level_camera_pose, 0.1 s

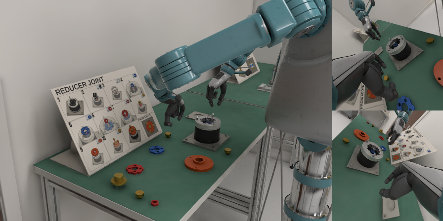R 227 485 1375, 0 100 0, -88 0 -47, 10, tips 16 29 124, 15 65 126, 7 43 74. L 45 491 1152, 1 100 2, -51 2 -86, 33, tips 16 -13 109, 15 -80 110, 6 -43 74. Base. Camera 589, 1 36 93, 100 -3 0
R557621594500600500412500453010t500500500i500500500m500500500 L511623538501600502449502414033t500500500i500500500m500500500 B500500500

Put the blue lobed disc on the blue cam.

R557621594500600500412500453011t500499500i500501499 L507624536500600502463502407033i500500499
